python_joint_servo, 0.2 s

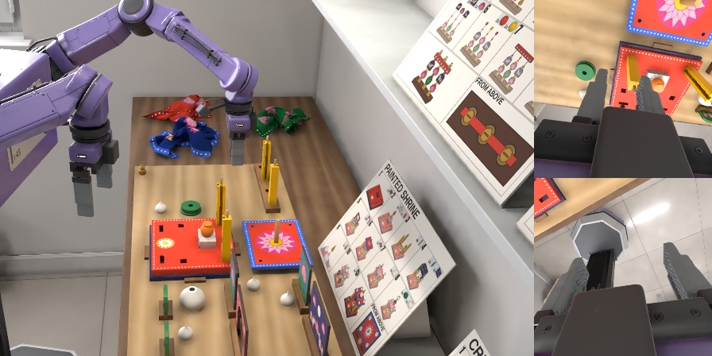R joints 151 67 56 119 -17 -124 91, 389 -278 341, 0 0 -100, 0 -100 0, 94. L joints 126 19 44 74 -22 -86 75, 592 152 226, 1 0 -100, 27 -96 0, 38. Torso joints 769. Base. Camera 798 -1315 1012, -7 87 -50, 99 12 6
right.servo_j([2.635, 1.164, 0.972, 2.076, -0.292, -2.168, 1.591])
right.gripper.move(0.094)
left.servo_j([2.197, 0.327, 0.761, 1.298, -0.378, -1.506, 1.311])
left.gripper.move(0.038)
torso.move(0.769)
base.move(0.000, 0.000, 0.000)

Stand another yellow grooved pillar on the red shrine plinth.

right.servo_j([2.637, 1.165, 0.971, 2.077, -0.291, -2.170, 1.592])
left.servo_j([2.072, 0.336, 0.744, 1.050, -0.361, -1.574, 1.149])
